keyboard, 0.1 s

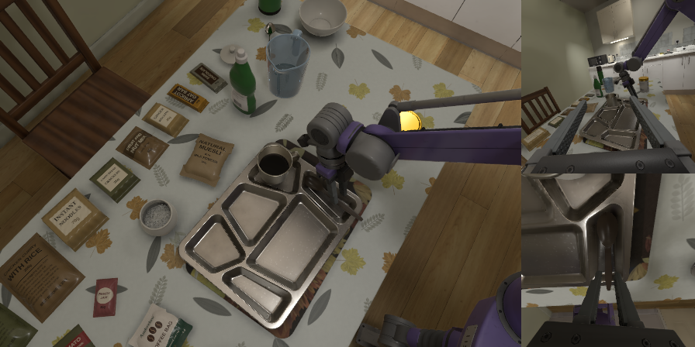R 199 849 325, 24 94 -25, 74 -1 68, 22. L -22 619 -54, 17 7 98, 98 11 -17, 80. Camera 904, 1 91 41, 100 -1 0

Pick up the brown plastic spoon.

R> d1 f3 s1
